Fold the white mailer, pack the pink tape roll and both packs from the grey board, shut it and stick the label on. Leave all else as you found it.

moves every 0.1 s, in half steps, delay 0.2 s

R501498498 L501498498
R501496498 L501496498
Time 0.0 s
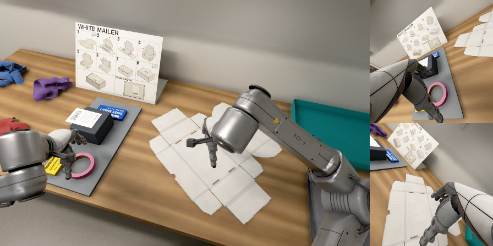C549 R523643351500600500496500600104t509490633i525612635m507613635r489613631e601625301 L421653345500600500504500400104t509510633i525388635m506387635r489387631e347636284

R499490497e499492502 L499488497e502492501
R499478497e499482502 L499478497e502482501
R499468497e499472502 L499470497e502472501
R501462498e499466502 L501462498e501466503
R501454498e499460502 L501452498e502458504
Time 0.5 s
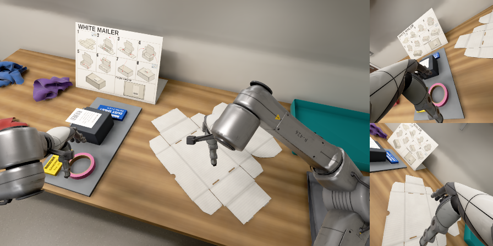C549 R523640351500600500496500600104t509490633i525612635m507613635r489613631e601623301 L421650345500600500504500400104t509510633i525388635m506387635r489387631e347634284

R501446498e496456502 L501446498e502454504
R499450497e496458502 L499450497e502460504
R499458497e499462502 L499458497e501464503
R499456497e499460502 L501456498e501460503
R501454498e499460502 L501454498e501458503
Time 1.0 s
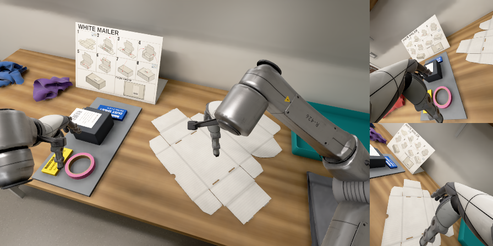C549 R523628351500600500496500600104t509490633i525612635m507613635r489613631e601611301 L421638345500600500504500400104t509510633i525388635m506387635r489387631e347622284

R502454497e499460502 L500456496e501460503
R502456497e499460502 L500456496e502460501
R499456497e499458502 L501454498e502458504
R499456497e499458502 L501454498e502458504
R501454498e499458502 L501454498e501458503
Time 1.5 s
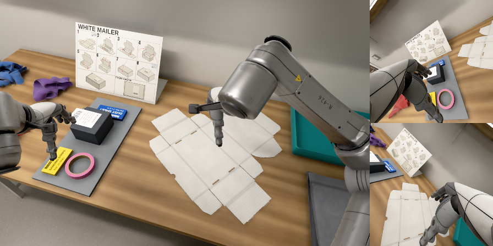C549 R523615351500600500496500600104t509490633i525612635m507613635r489613631e601600301 L421626345500600500504500400104t509510633i525388635m506387635r489387631e347610284

R501454498e499458502 L499456497e502458501
R499454497e499458502 L499456497e502460501
R499456497e499460502 L501456498e502460504
R501454498e499460502 L501454498e502458504
R501454498e499458502 L501452498e501458503
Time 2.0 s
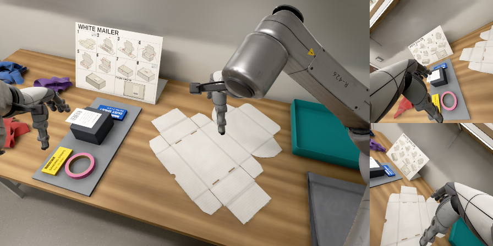C549 R523603351500600500496500600104t509490633i525612635m507613635r489613631e601587301 L421614345500600500504500400104t509510633i525388635m506387635r489387631e347598284

R499456497e499458502 L499454497e502460501
R500458496e499462502 L500458496e502462501
R500458496e499464502 L500460496e501464503
R501458498e498462503 L501458498e502462504
R501460498e499462502 L501460498e501462503
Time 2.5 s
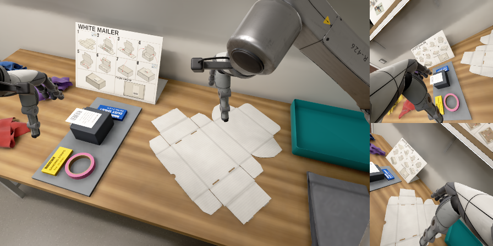C549 R523592351500600500496500600104t509490633i525612635m507613635r489613631e601575301 L421602345500600500504500400104t509510633i525388635m506387635r489387631e347586284

R501468498e500466500 L501468498e501464503
R499478497e499476502 L499476497e500476500
R499486497 L499486497
hold
hold
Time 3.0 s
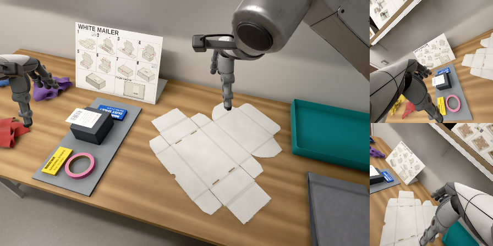C549 R523583351500600500496500600104t509490633i525612635m507613635r489613631e601566301 L421593345500600500504500400104t509510633i525388635m506387635r489387631e347576284

hold
hold
hold
B501504495
B503510485
B506517475
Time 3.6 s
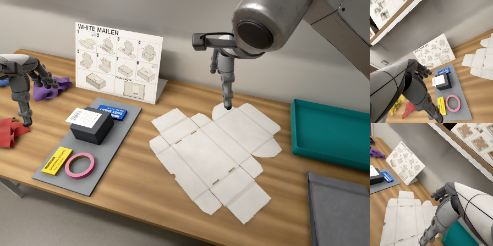C549 R523583351500600500496500600104t509490633i525612635m507613635r489613631e601565301 L421593345500600500504500400104t509510633i525388635m506387635r489387631e347576284

B508523465
B511530456
B513536447
B515540439
B517544433
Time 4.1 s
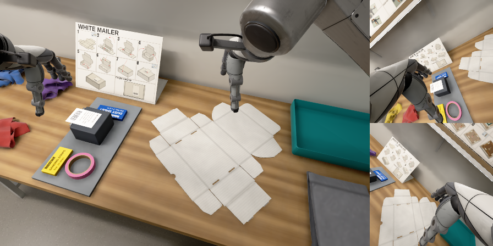C549 R529583349500600500507500600104t509490633i525612635m507613635r489613631e601565291 L427593354500600500493500400104t509510633i525388635m506387635r489387631e346576301

B519548428
B520550424
B520551422
B520552421
B520552422
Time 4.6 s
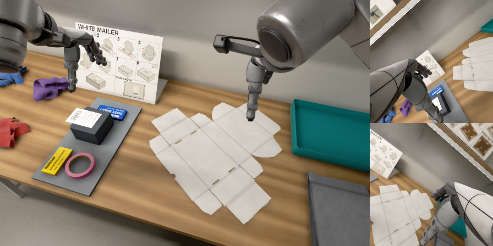C549 R540583342500600500532500595104t509490633i525612635m507613635r489613631e595565268 L443593374500600500468500405104t509510633i525388635m506387635r489387631e352576343

B520551424
B519548427
B518545432
B516541438
B513536445
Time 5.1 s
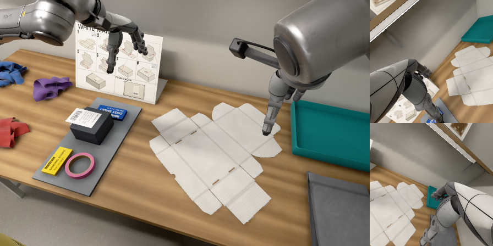C549 R550583332500600500558500581104t509490633i525612635m507613635r489613631e581565244 L466593390500600500442500419104t509510633i525388635m506387635r489387631e370576387

B511531453
B509525463
B507518473
B504511483
B501505493
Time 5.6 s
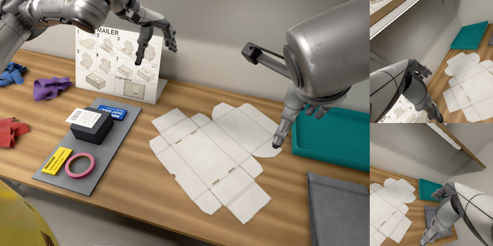C549 R555583323500600500573500568104t509490633i525612635m507613635r489613631e568565231 L484593396500600500427500432104t509510633i525388635m506387635r489387631e389576412

hold
hold
hold
hold
hold
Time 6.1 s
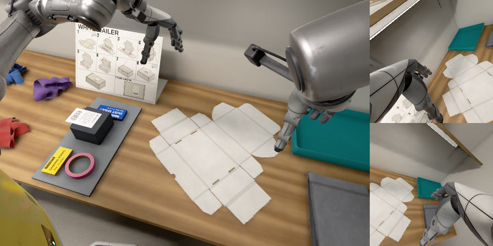C549 R556583321500600500575500566104t509490633i525612635m507613635r489613631e566565229 L487593397500600500425500434104t509510633i525388635m506387635r489387631e393576416

Lm500501500
Li497500500m499516499r500509501
Li494500500m498543486r499540495
Li493500500m500557462r500565467
Li495500500m502543450r500554446
